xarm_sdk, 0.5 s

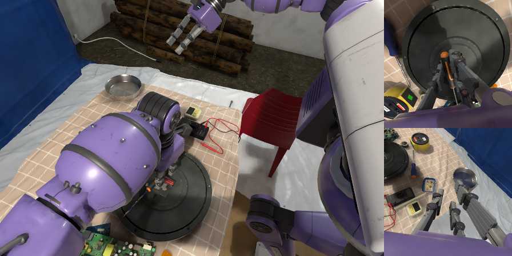R 644 -485 228, 50 50 -71, 71 -71 0, 22. L 537 -75 65, 0 0 -100, -95 31 0, 18. Camera 409 187 608, 14 -64 -76, -95 -31 9
right.set_servo_cartesian([644.3, -485.5, 228.0, 179.9, -44.9, 44.9])
right.set_gripper_position(144)
left.set_servo_cartesian([536.6, -74.6, 65.3, -179.8, 0.0, -108.2])
left.set_gripper_position(121)

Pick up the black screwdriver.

right.set_servo_cartesian([644.1, -485.8, 228.1, 179.9, -44.9, 44.9])
left.set_servo_cartesian([531.7, -72.6, 114.6, -178.9, -11.2, -107.4])
left.set_gripper_position(56)
